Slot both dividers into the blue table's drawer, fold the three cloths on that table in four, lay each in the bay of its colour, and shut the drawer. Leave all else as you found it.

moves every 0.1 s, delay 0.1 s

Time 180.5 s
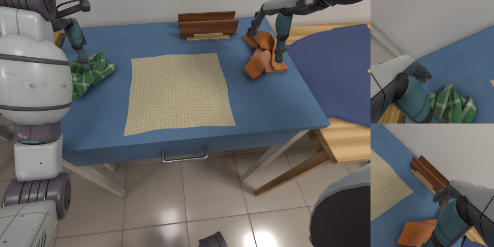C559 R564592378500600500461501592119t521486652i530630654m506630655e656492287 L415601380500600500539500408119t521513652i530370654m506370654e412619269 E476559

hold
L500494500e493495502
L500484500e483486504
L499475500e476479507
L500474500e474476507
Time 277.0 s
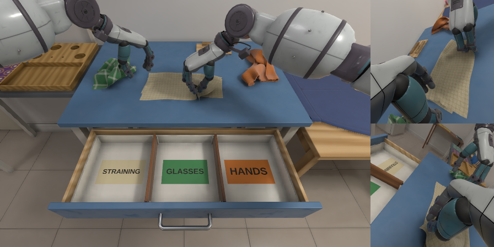C550 R513610382500600499400500509000t521550651i529566654m506566652e620559310 L459598396500600501420501440052t521478653i530406654m506406654e361542299 E500550

L510507490499520500500e507510506
R500500500 L509507490499520499500e507509506
L509507490500520500500
L510508491499520500500
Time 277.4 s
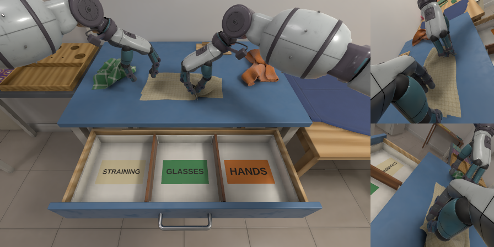C550 R512610382500600499400500509000t521550651i529566654m506566652e620559310 L462600393500600500408501462052t521478653i530406654m506406654e363545300 E500550

L510507491499520500500
L510508491499520500500
L510509491500520500500
L510512491500520500500e513508510
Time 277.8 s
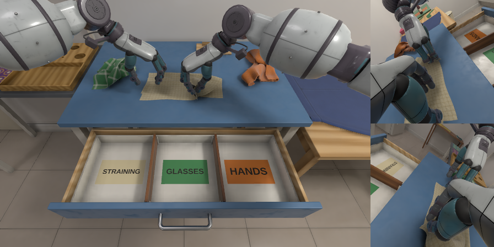C550 R512610382500600499400500509000t521550651i529566654m506566652e620559310 L467603389500600500401500490052t521478653i530406654m506406654e367549304 E500550

L509516491499519500500e513507510
L507524493499513501500
L504531496499507501500
L501528499500503500500
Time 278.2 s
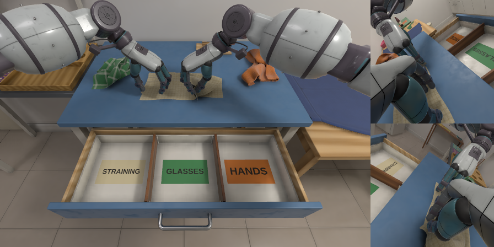C550 R512610382500600499400500509000t521550651i529566654m506566652e620559310 L470611385500600500401500513052t521478653i530406654m506406654e372553308 E500550

L499519500
L500508500
R500500500
hold
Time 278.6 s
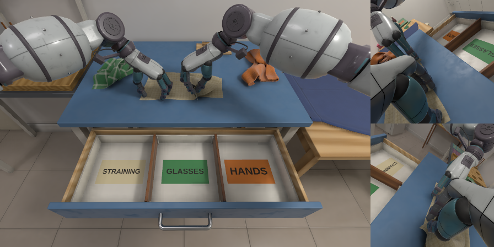C550 R512609382500600499400500509000t521550651i529566654m506566652e620559310 L470617386500600500401500514052t521478653i530406654m506406654e373557308 E500550

hold
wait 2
R500501501 Lm500499501
R500501502
Lt501500501
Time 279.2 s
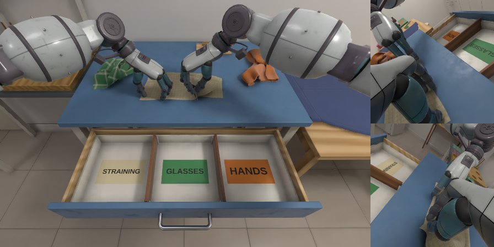C550 R512610383500600499400500509000t521550651i529566654m506566652e620559310 L470617385500600500401500514052t521478653i530406654m506406654e373557308 E500550

hold
hold
L499505500
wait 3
Lm500498501
hold
Lt500501500
Lt500498499i500501500m500501500
Lt500494499i500504500m500505500
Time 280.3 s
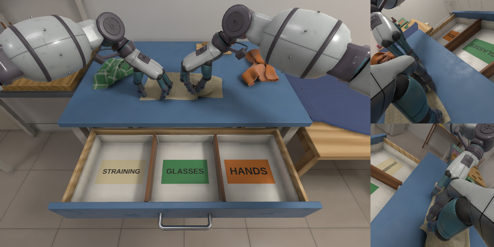C550 R512610383500600499400500509000t521550651i529566654m506566652e619559310 L470617386500600501401500514052t521478654i530406654m506406655e373557308 E500550

Lt500491500i500508500m500508500
Lt500489500i500510500m500511500
Lt500489500i500511500m500511500
Lt500488500i500510500m500511500
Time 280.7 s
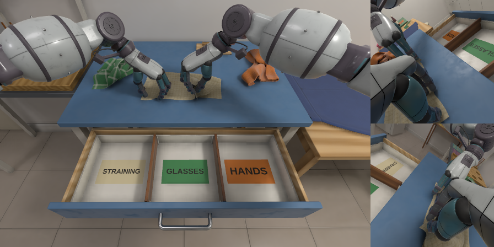C550 R512610383500600499400500509000t521550651i529566654m506566652e620559310 L470617386500600501401500514036t521472654i530415654m506416654e373557308 E500550

Lt500488500i500504500m500505500
Lt500494499i500505500m500504500
Lt500492499
L501506500t501486496i500506498m500504498
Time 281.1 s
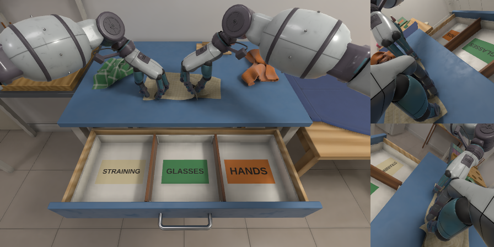C550 R512610383500600499400500509000t521550651i529566654m506566652e620559310 L470617386499600500401499514022t521466654i530423655m506424655e373557308 E500550

Lt503473492i500513495m500507497
Lt504468488i500517493m500510496
Lt503480492i500511496m500507498
Lt502487495i500509497m500503499
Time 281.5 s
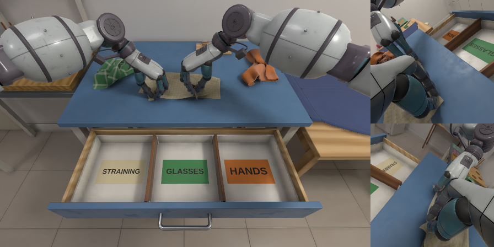C550 R512610383500600499400500509000t521550651i529566654m506566652e619559310 L470617385500600500401500514000t522448649i530431652m506432651e373557308 E500550

Lt502493498i499506499m500501500
Lt501499501i499502500m500500501
Lt501502502i499500501m500499502
Lt501503502
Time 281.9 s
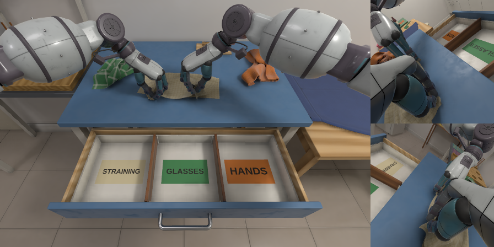C550 R512610383500600499400500509000t521550651i529566654m506566652e620559310 L470617385500600500401500514000t521446649i530433652m506433652e373557308 E500550

hold
Lt502495499i500504499m500502500
Lt503491497i500506498m500503499
L500502500
L500501500t502491497i500506498m500503499
hold
L500500500i500507498
L500493500
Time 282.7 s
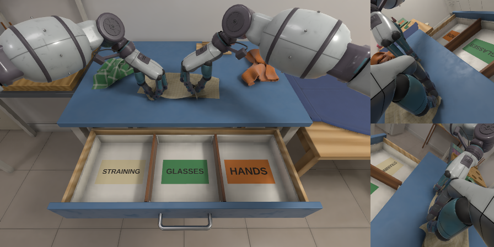C550 R512610383500600499400500509000t521550651i529566654m506566652e620559310 L470617385500600500401500514000t521446650i530434653m506434653e373557308 E500550

L500485500e499490501
L500479500t502491497m501503499e498486501
L500479500
L500487499i499508497
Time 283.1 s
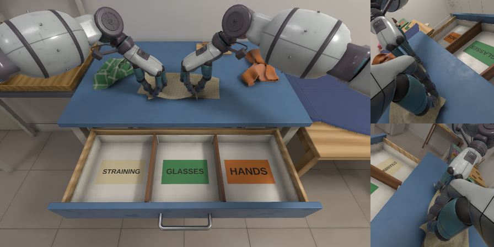C550 R512610383500600499400500509000t521550651i529566654m506566652e620559310 L470612385500600500401500514000t521446650i530434653m506434653e373554308 E500550

L499495500
hold
hold
hold
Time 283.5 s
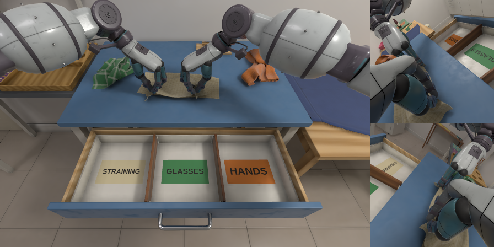C550 R512610383500600499400500509000t521550651i529566654m506566652e620559310 L470609385500600500401500514000t521446651i530434653m506434653e372553308 E500550

hold
hold
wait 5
R502492511 L502493513
R503484524e489490509 L504485526500499500500
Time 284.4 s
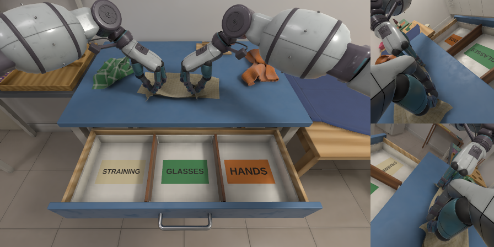C550 R512610383500600499400500509000t521550651i529566654m506566652e620559310 L470609385500600500401500514000t521446651i530434653m506434653e372553308 E500550

R504477534500501500500e484486513 L506478536
R505477537e482487513 L506478539500498500500
R506475538500501500500e480487514 L506476540
R505474539501502500500e478484515 L506475541
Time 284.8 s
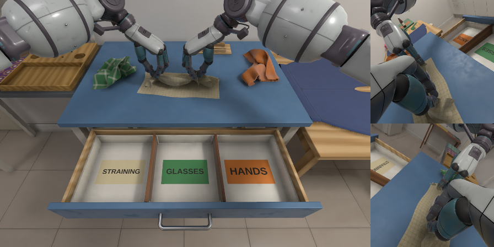C550 R514601397499600499400500510000t521550651i529566654m506566652e614555315 L472600400501600500401501512000t521446651i530434653m506434653e382550315 E500550

R505474539 L506475540500499501500
R505474538 L507475541500498501500
R506475538501501499500 L507476541e546481521
R505476537501502499500 L506477540501499501500
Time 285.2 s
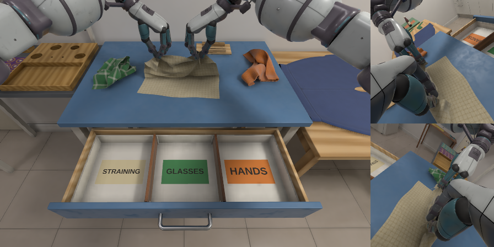C550 R517590413499600499401499511000t521550651i529566654m506566652e604549321 L475590417501600499401501510000t521446651i530434653m506434653e398545324 E500550

R504482530 L505483532
R503492518 L504492520
R501508498 L501507501
R499519482e522510490 L498518484501501501500
